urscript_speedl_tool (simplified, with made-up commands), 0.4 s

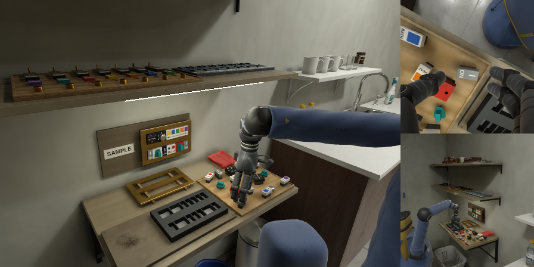R 175 528 740, 0 100 1, -48 0 -88, 72, tips 0 -48 177, 15 47 178, -15 47 178. Base. Camera 602, 1 38 93, 100 -2 0

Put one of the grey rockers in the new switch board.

speedl(in_tool([-0.001, -0.001, 0.045, 0.00, 0.00, 0.00]), a=5)
rq_move(178)
set_thumb([0.000, 0.037, 0.000])
set_index([0.000, -0.036, 0.000])
set_middle([0.000, -0.036, 0.000])
set_base([0.000, 0.000, 0.000])
